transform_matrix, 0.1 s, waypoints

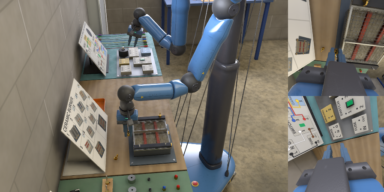R 272 -487 1051, 18 -24 -95, -87 41 -26, 29. L 541 224 932, 1 0 -100, -94 34 -1, 13. Base. Camera 826 1230 1841, -29 -78 -56, -93 36 -2
right matrix: -0.459 -0.871 0.176 0.272 -0.878 0.414 -0.241 -0.487 0.137 -0.265 -0.955 1.051; gripper: 0.029
left matrix: -0.341 -0.940 0.008 0.541 -0.940 0.341 -0.004 0.224 0.002 -0.009 -1.000 0.932; gripper: 0.013
base: 0.000 0.000 0.000

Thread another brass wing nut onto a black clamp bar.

right matrix: -0.458 -0.872 0.172 0.272 -0.878 0.413 -0.243 -0.486 0.141 -0.262 -0.955 1.051
left matrix: 0.127 -0.992 -0.006 0.498 -0.992 -0.127 -0.003 0.264 0.003 0.007 -1.000 0.969; gripper: 0.000
